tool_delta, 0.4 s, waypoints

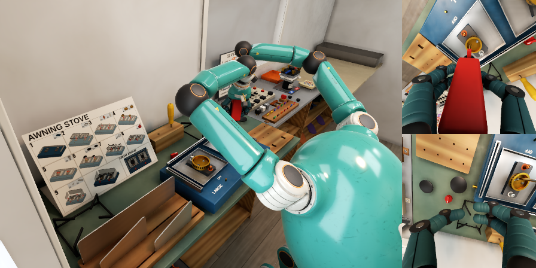R 192 539 1122, -1 100 1, -36 0 -93, 13, tips 0 -16 130, 12 15 130, -12 14 131. L 166 519 960, -2 95 30, -99 2 -11, 35, tips 0 24 144, 12 -28 146, -12 -28 146. Base. Camera 752, 3 55 83, 100 -5 0

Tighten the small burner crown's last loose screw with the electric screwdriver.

R500500500500500500501t500501500i500500500m500500500 L498499499500500500485t500465484i500531489m500531488 B500500500
